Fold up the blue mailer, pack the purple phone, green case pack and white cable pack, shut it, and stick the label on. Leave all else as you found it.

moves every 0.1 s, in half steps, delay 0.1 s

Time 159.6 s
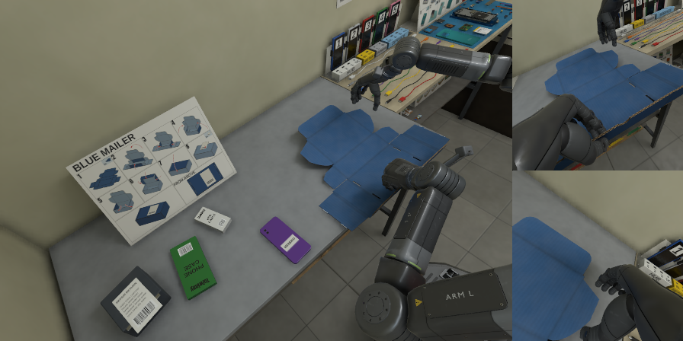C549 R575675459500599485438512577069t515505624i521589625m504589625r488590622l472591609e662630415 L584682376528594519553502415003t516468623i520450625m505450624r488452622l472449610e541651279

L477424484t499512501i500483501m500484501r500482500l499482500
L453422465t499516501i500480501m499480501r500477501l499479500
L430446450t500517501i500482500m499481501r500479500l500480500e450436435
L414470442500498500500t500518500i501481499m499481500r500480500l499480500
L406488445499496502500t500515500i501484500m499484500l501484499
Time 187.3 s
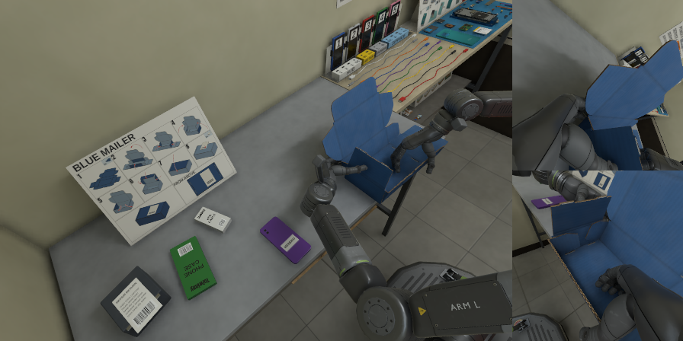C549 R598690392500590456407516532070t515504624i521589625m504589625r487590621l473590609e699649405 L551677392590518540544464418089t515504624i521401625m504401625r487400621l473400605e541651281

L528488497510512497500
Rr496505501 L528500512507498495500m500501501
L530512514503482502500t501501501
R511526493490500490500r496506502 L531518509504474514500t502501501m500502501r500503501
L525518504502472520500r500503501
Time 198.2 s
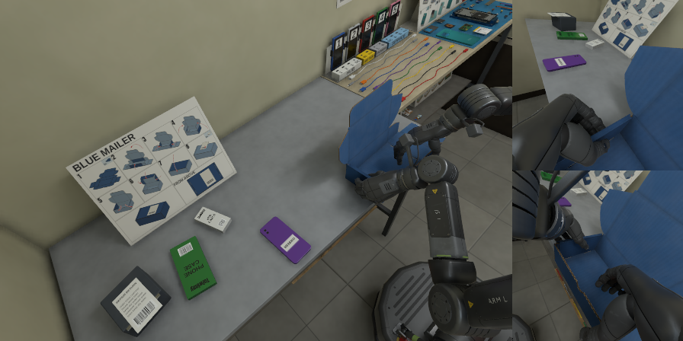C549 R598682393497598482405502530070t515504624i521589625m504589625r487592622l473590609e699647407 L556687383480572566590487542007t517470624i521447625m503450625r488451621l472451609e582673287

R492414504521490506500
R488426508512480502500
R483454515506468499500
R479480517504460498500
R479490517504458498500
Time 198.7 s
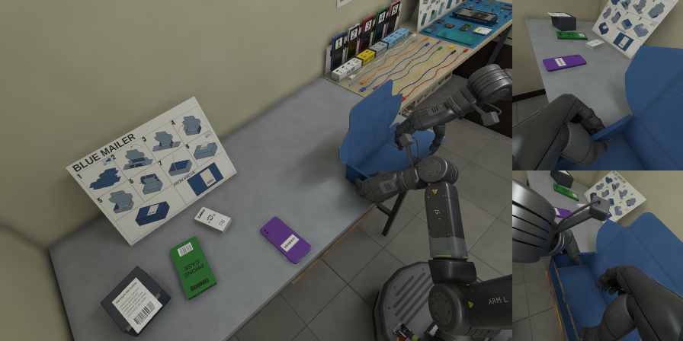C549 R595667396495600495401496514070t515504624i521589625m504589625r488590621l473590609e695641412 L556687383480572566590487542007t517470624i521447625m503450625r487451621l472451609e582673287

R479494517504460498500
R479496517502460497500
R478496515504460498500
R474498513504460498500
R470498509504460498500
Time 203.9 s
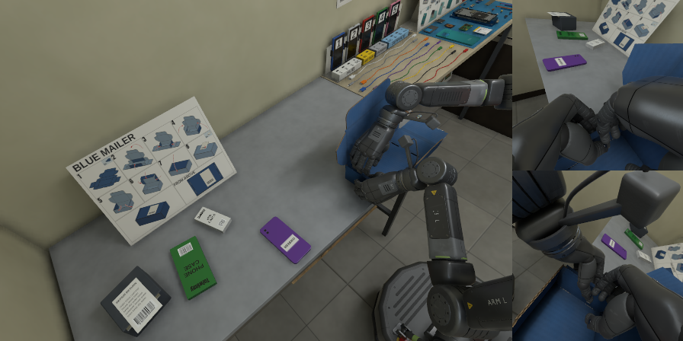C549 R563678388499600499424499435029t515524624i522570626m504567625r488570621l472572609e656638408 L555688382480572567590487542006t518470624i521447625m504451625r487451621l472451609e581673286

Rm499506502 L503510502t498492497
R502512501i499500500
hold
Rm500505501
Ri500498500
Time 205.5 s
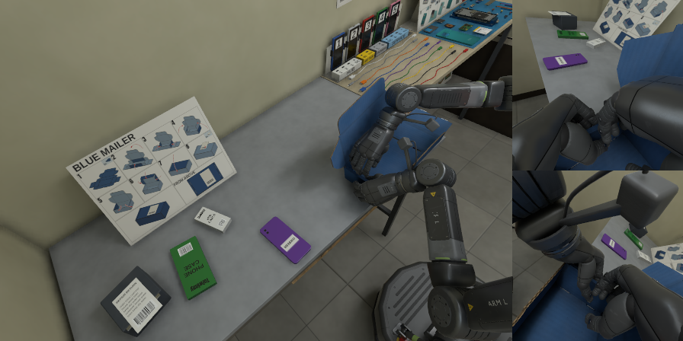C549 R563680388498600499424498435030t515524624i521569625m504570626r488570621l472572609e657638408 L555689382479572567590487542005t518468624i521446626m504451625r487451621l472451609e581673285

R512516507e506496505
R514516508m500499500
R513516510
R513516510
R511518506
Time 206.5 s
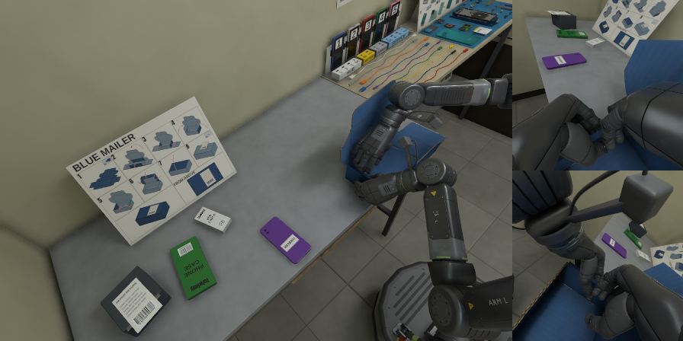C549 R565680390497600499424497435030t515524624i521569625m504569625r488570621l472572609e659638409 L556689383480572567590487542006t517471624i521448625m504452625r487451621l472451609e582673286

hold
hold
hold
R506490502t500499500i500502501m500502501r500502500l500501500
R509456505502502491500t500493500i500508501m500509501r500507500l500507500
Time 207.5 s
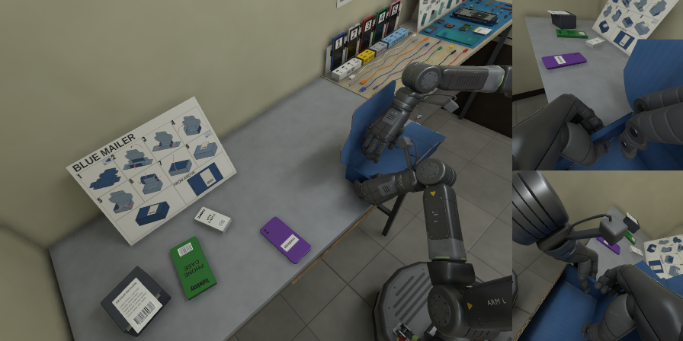C549 R574668395500600500418500443063t515508625i521587626m504586626r488587622l472589609e668634415 L556690383480572567590486542006t517471624i521448625m504452625r487451621l472451609e582673286

R574488526497536500500
R554492510497538500500
R538498497497538500500
R524498489496538502500
R520500485496538502500e535504495
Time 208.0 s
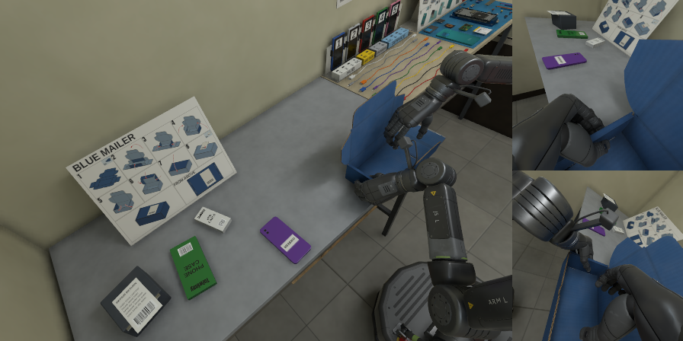C549 R591666401499600499404498471071t515504625i521589626m504590626r488589622l472592608e689634417 L556690383480572567590487542006t517471624i521448625m504452625r487451621l472451609e581673286

R518500484496538502500
R518502484494538501500
R519504482494538501500
R519508482496538502500
R519518482496538502500
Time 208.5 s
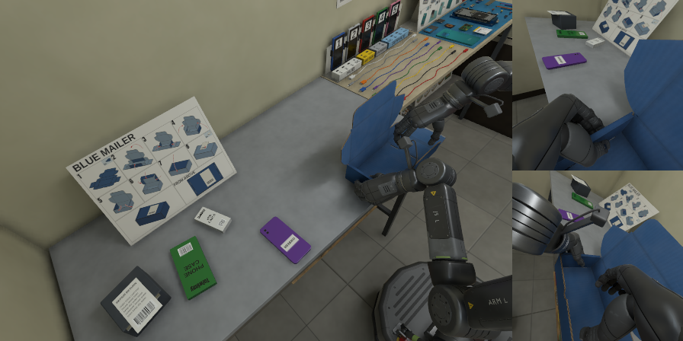C549 R596666397496600495400496503071t515504625i521589626m504590626r488589622l472592608e697637415 L556690383480572567590487542006t517471624i521448625m504452625r487451621l472451609e581673286

R515534484494534501500
R512560489491524498500
R505578494484512495500
R504572498476506491500
R502550497469504488500 Lt499490498m501504499
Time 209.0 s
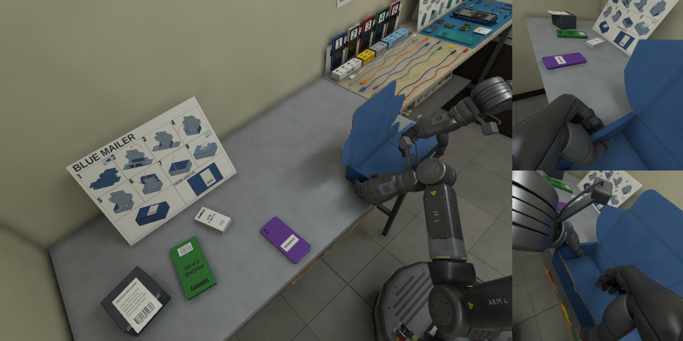C549 R600677393495599489404498527071t515504625i521589626m504590626r488589622l472592608e701644409 L556690383480572567590487542006t517471624i521448625m504452625r487451621l472451609e581673286

R505534497466504488500
R505528497463506489500
R505526497463506489500
R505526497466506488500
R501524498478504493500
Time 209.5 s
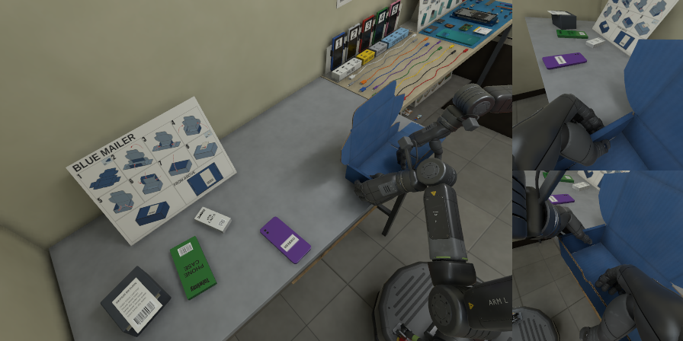C549 R602687392503592461406516529071t515504625i521589626m504590626r488589622l472592608e701645408 L556690382480572567590487542006t518471624i521448625m505451625r487451621l472451609e582673286

R501524498 L500504500498502499500
R498524499498500499500 L499502502487504500500
R501526498 L499500504474508500500
R502526497r498503501 L499498504464512500500
L498498506462512500500
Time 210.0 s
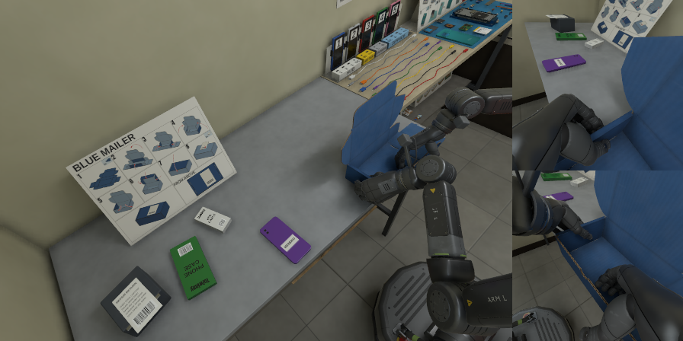C549 R601690392504588453407520530070t515504625i521589626m504590626r490586620l472592608e701646407 L556689383481577561591490541006t518471624i521448625m505451626r487451621l472451609e581672288

Rm499501500r497507502 L498498506462512500500
Rr497508502 L498498506462512500500
Rm499501499r496509502 L499496504462512500500e480484545
L498496506464512500500
L499498504477508500500
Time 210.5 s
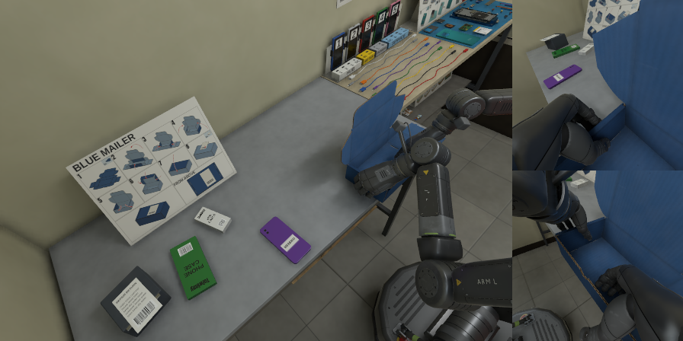C549 R601691392503589454406518530070t515504625i521589626m504589625r490585620l472592608e701647407 L556689383486592536595502532005t519469624i521446626m505452626r487451621l472451609e577669299

Rr495510502
Rr495511502
Rr494512502
Rr493513502
R502518497501498496500r493515501 L497502500t497486495i500507497m500506496r501501500
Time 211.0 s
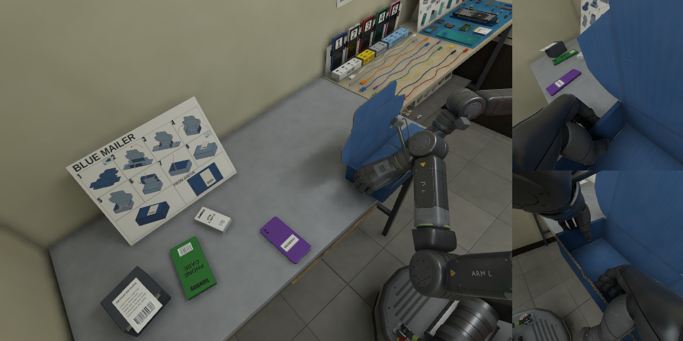C549 R601691392503589454406518530070t515504625i521589626m503589625r489585621l472592608e701647407 L556689383486595527596505529005t519469624i521446626m505452626r487451621l472451609e576668303

R498514503511496499500r492516501 L497508500t498479492i499511496m500508495r501502499
R493508509520492501500r492517501 L497514500t498478492
R486500514523492503500r493518500 L498518499t498478492i499513496m501509496
R488498511519494502500 L498520499t497478492
R492500504r496509498 Lt497479492m503508496
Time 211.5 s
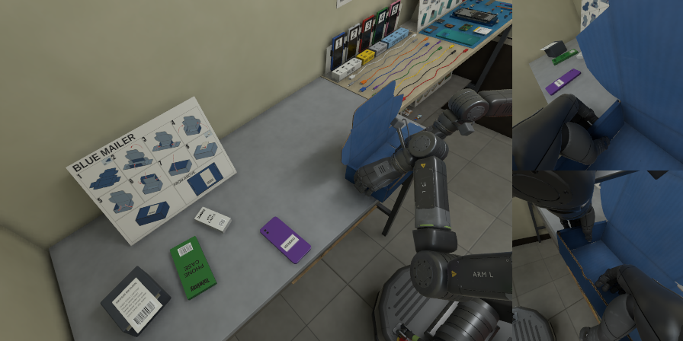C549 R600691394502595468405511528071t515504625i521589626m503589625r482600622l472592608e701647407 L556689383486595528596506529002t519467623i520446626m502453625r488453620l472451609e576668302

R497498498503500500500r504495500 L500518497t498480493i499515494m502506497
R499500494r506491501 L501518496498502499500
R501498496r506489501 L502518497
R501500496r503492500 L502518494
R501500496500502500500 L502518494497502498500
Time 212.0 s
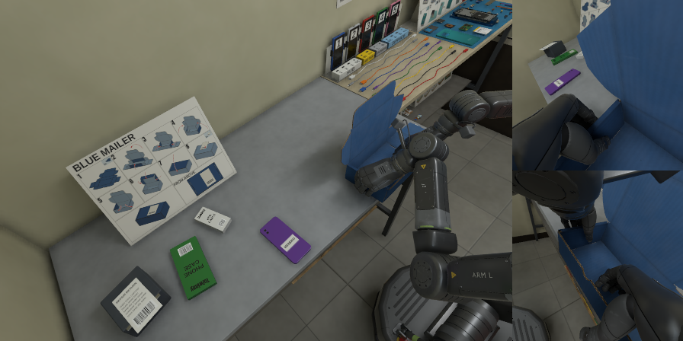C549 R600690393502595470404510527071t515504625i521589626m503589625r487593622l472592608e700647407 L556690383486595528596506528002t520467623i520446626m503453625r488453620l472451609e576668302

R502500494 L503518492
R501498496
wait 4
L502516494
hold
R496500499
hold
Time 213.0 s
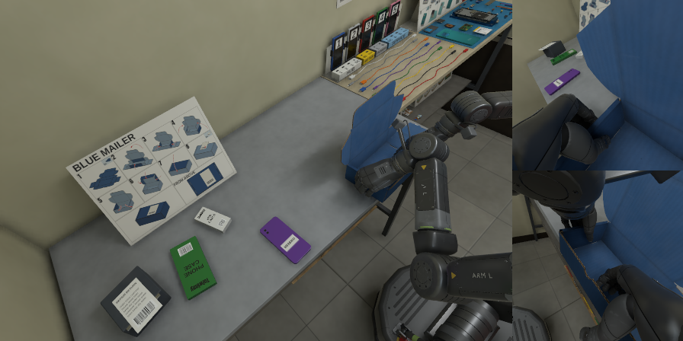C549 R600691392501595470405510528071t515504625i521589626m503589625r488590622l472592608e701647406 L557690383487595528596505528002t521466623i520446626m503453625r488453620l472451609e576668301

hold
R498498499
L498500499500500500500
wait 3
L498498499
hold
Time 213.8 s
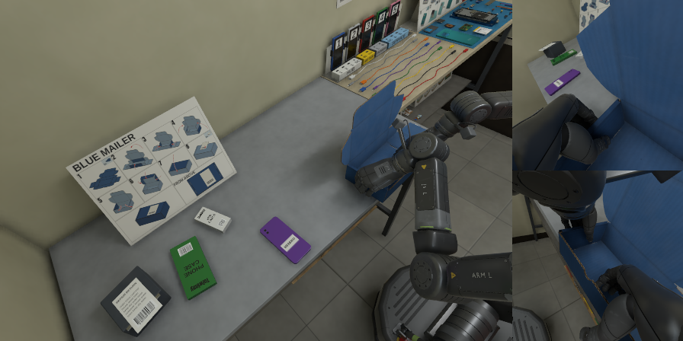C549 R600691392501595470405510528071t515504625i521589626m503589625r488590622l472592608e701647406 L557689383486595528596506527002t521466623i520446626m503453626r488453620l472451609e576668301

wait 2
Rt500499500i500502500m501501501r500501500l500501500 Lt497482494m502508496
Rt500498500m501502501r500502500 Lt498491497i500507497m501504498
Lt500500499i500499500m499500500
Rm500501500l500502499 Lt500501500m500499500r500499500l500499500
Lt500501500i500499500m500498500r500498500l500498500
Lt500502500i500498500m500498500r500497500l500497500
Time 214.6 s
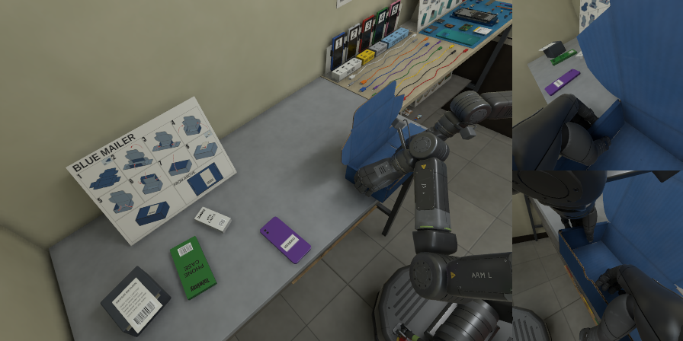C549 R600691392501595470405510528074t515502625i521591626m504591626r488592622l473591608e701647406 L557689383487595528596505528005t521468623i519444627m502452626r488453620l472451609e576668301

Lt500503500i500497500m500496500r500496500l500496500
Lt497509501i500487500m500489500r499486502l499488500
Lt496514501i501483500m499479501r499481502l498481500
Lt496517501i501484499m501475501r500480501l500477500
Lt497517500i501485499m501479499r500481500l500482501
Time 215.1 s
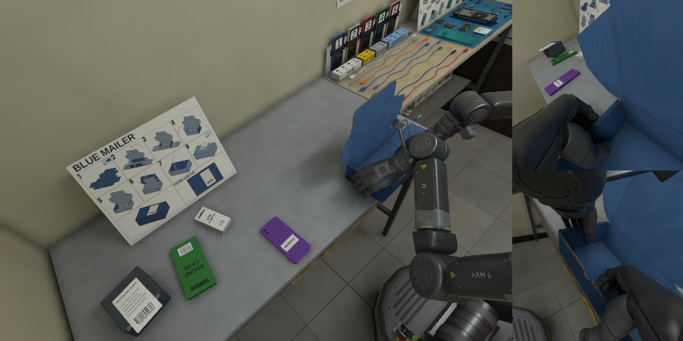C549 R600691392501595470405510528074t515502625i521591626m504592626r488592622l473591609e701647406 L557689383487595528596505528026t519477624i520432627m502439626r487439622l472438610e576668301

Lt498513500i501488499m502485498r500488500l501487500
Lt498506500r500489500l501493499
Lt499501500i500497500l501493499
Lt499497500m500499500
Lt500497500
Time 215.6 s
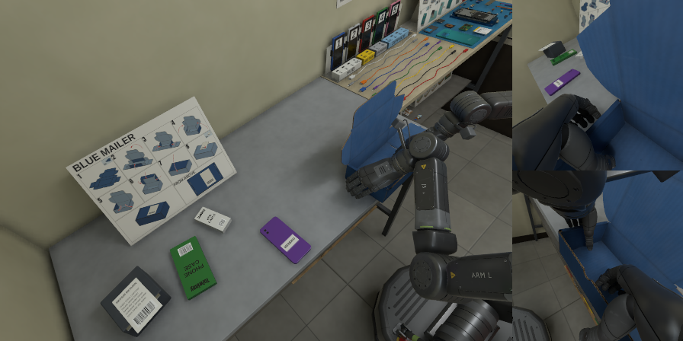C549 R600691392501595470405510528074t515502625i521591626m504592626r488592622l473591609e701647406 L557689383487595528596505528064t515494625i521416625m504416625r488417622l473416609e576668301

hold
L501498496500502500500
L502496494498508499500
R498484499510500503500 L501480493501516496500
R496464502522498507500 L496454492505524494500
R495448503533494511500 L492432491512528489500
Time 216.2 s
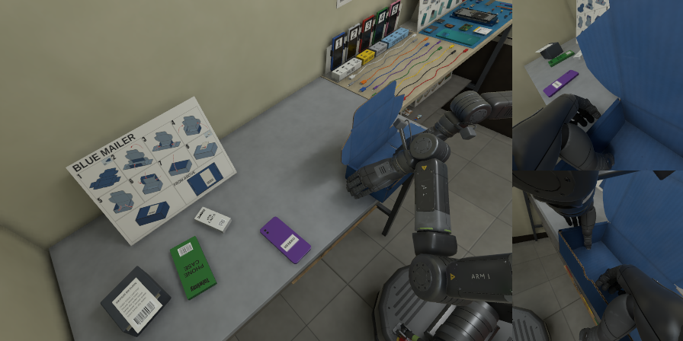C549 R600690393501596472405509528074t515502625i521591626m504592626r488592622l473591609e701647406 L557688382489595528597504522061t515491625i521416626m504415625r488416622l473413609e575669300

R493442505536494513500 L491424493514530486500
R496432505528496510500 L496438492510532487500e462492480
R501414511513502506500 L505460494500536497500
R512420533498510506500 L515480494493536505500
R525444558488520508500 L518486497489538507500
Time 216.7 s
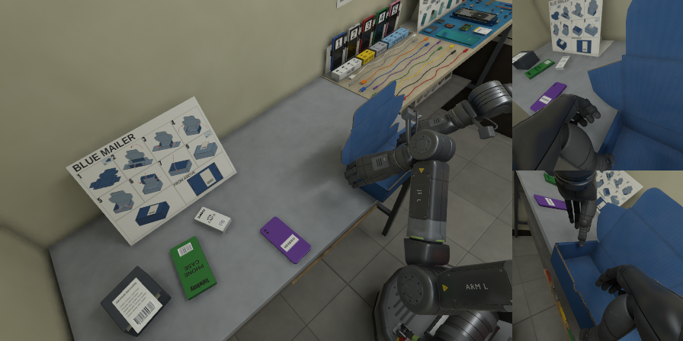C549 R599675395493600494404495526074t515502625i521591626m504592626r488592622l473591609e701644409 L557674381505593536600496496061t515491625i521416626m504415625r488416622l473413609e567667295

R537476578483528509500 L520486498489538507500
R540492585481530511500 L518486497488538508500
R540498588483532512500 L519486495488538508500
R537502585483532512500 L518486494489538507500
R533510587483530512500 L517488495489538507500
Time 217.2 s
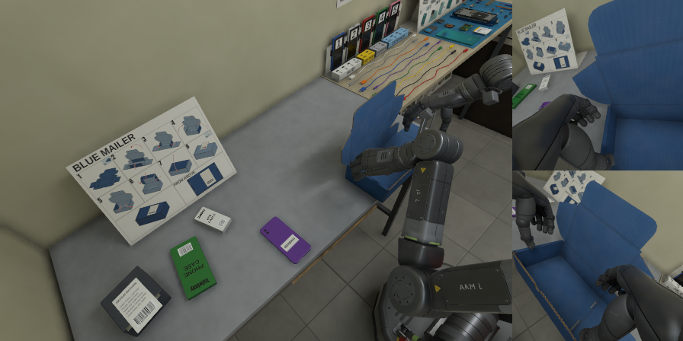C549 R607667413482597484412492547074t515502625i521591626m504592626r488592622l473591609e714637410 L562671380509597524594500465061t515491625i521416626m504415625r488416622l473413609e561664294

R526524587482528513500 L518488497491538508500e471482498
R517544585483526515500 L517490498492538507500
R506562582483526515500 L516490500492538507500
R496574576486522514500 L514492501492538507500
R491578572486520514500 L513494503493540505500
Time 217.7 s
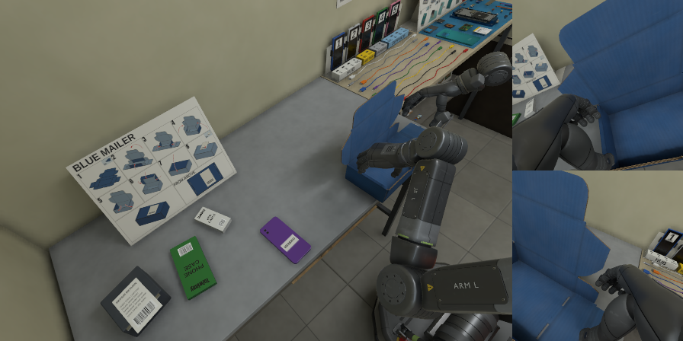C549 R612675434466591475427492568074t515502625i521591626m504592626r488592622l473591609e721636407 L566668379508599513577502436061t515491625i521416626m504415625r488416622l473413609e555661293

R493560553491516511500 L510496503495540503500
R497530526 L510498503496540505500
L512498504498540506500
R498498496500500500500 L511498506499540504500
L509500507498540503500
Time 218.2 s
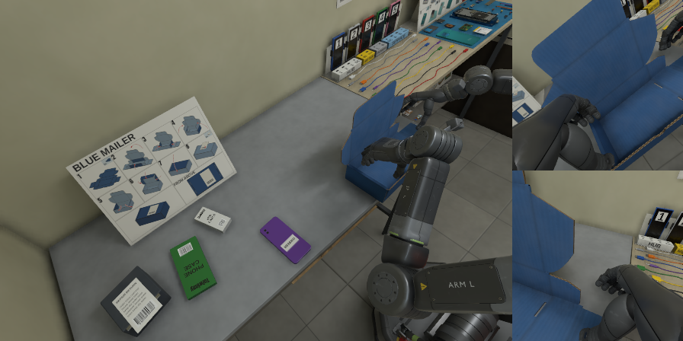C549 R610687445457586473435491576074t515502625i521591626m504592626r488592622l473591609e717641405 L570668380507600506551502414061t515491625i521416626m504415625r488416622l473413609e549657292

L510502510498538503500
L510504510499540504500
L508502512500540503500
L508504509502540501500
L507504511502540501500
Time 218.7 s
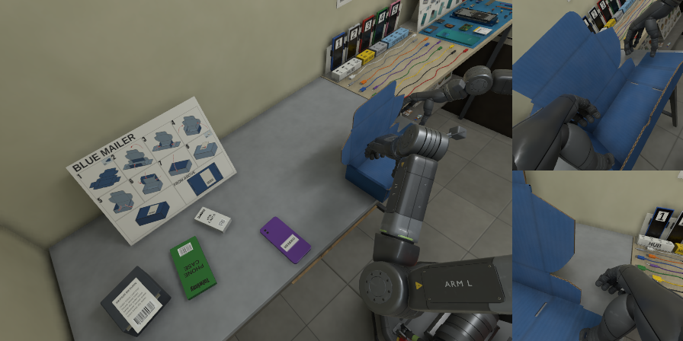C549 R610687445457586473435492576074t515502625i521591626m504592626r488592622l473591609e717641405 L572669383504600502519501402061t515491625i521416626m504415625r488416622l473413609e545653292

L507504511500540503500
L506504512500538503500
L506504512500538503500
L508508512500540503500
L508508512500540503500
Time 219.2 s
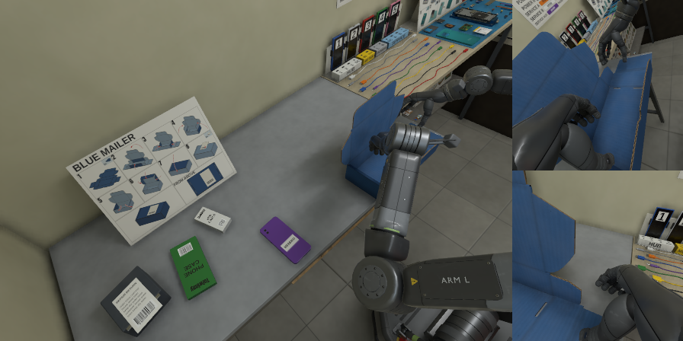C549 R610687445457586473435492576074t515502625i521591626m504592626r488592622l473591609e717641405 L574670386503600501485501401061t515491625i521416626m504415625r488416622l473413609e541650293

L508510512500540503500
L506514512500540503500
L506522512500540503500
L502544514500532500500
L496574515500522500500
